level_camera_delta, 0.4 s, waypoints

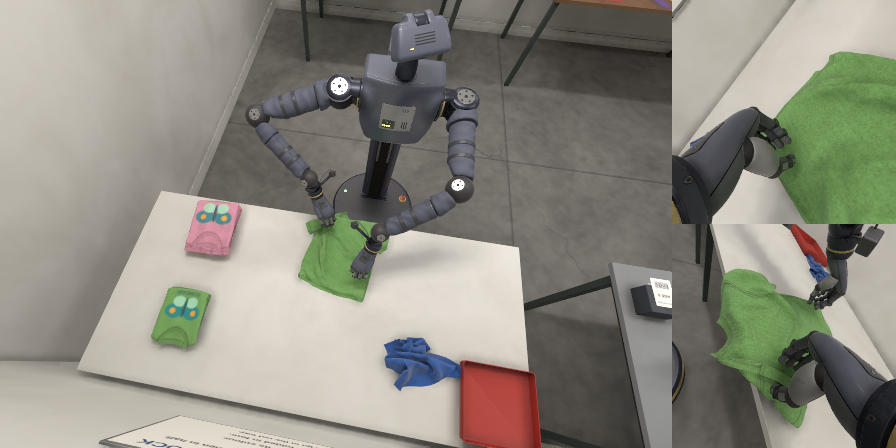R -31 1245 606, 0 100 0, 57 0 -82, 35, tips 15 22 124, 21 72 126, 4 72 125, -13 72 122, -28 74 109. L 96 1244 370, -1 100 0, 57 0 82, 16, tips 15 -31 124, 21 -62 126, 4 -63 126, -12 -63 122, -28 -65 109. Base. Camera 1298, 0 91 42, 100 -1 0

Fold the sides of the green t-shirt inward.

R499531499500499500499t500500500i500500500m500499500l500499500 L502539500500500499499t500500500i500500500m500500500r500500500l500499500
